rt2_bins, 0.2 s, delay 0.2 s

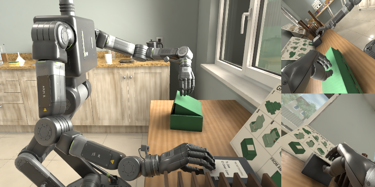R 526 -422 836, 89 -5 -44, 44 -3 90, 25, tips 15 27 124, 21 67 125, 4 67 126, -13 68 122, -28 70 109. L 526 67 914, -1 -5 -100, 8 100 -5, 8, tips 15 -34 124, 21 -57 126, 4 -57 126, -12 -59 122, -28 -59 109. Base. Camera 373 -920 1216, -6 95 -29, 100 6 -3

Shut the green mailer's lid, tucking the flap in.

0 128 128 128 128 128 128 189 128 128 128 128 128 128 128 128 128 128 128 128 128 128 128 124 129 117 128 128 128 255 128 126 128 128 129 128 128 128 128 128 130 128 128 128 128 128 128 128
